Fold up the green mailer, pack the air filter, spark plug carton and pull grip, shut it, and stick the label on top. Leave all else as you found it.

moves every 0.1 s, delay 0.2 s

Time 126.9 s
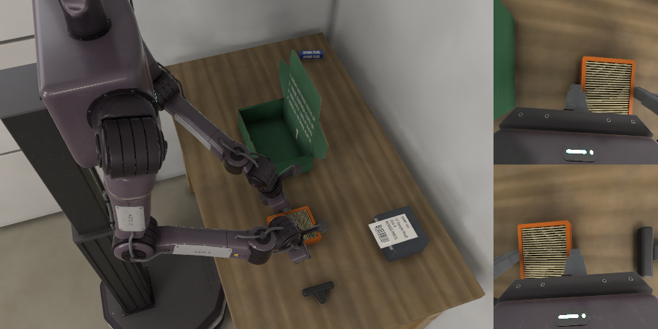C555 R542804388531592524534512407000e440732361 L532805418538592500527489404000e440729469

hold
hold
hold
R498487504 L500486497
R497474505 L500473499
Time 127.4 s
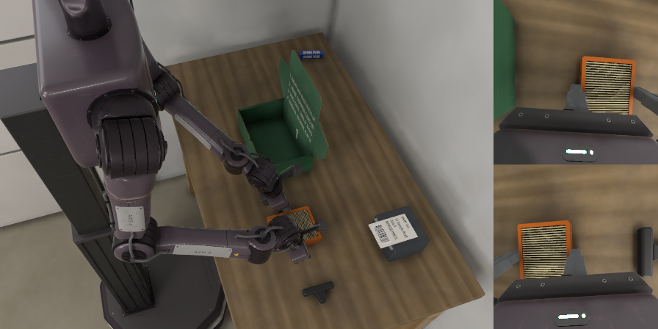C555 R542804388531592523535512407000e440731360 L532805418538592500527489404000e440729469

R496469510 L499468504
R496470516 L497469510
R495473526 L496471519
R495476533 L496474526
R494477536 L496476529
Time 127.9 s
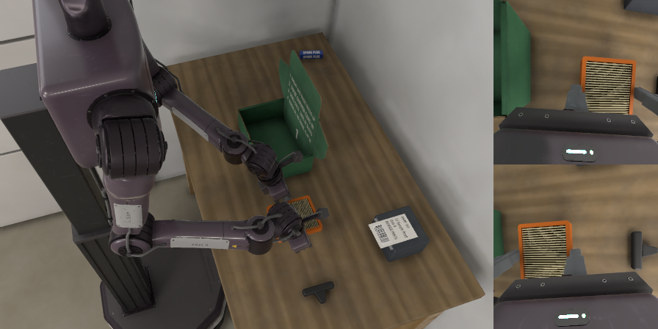C555 R541791392531592523534512407000e437731364 L531792422538592500527489404000e438730474

R494478537 L496477530499500499500
R493480538 L495479531
R492483539 L493482532
R491487540501498500500 L492486533
R490490541 L491490534
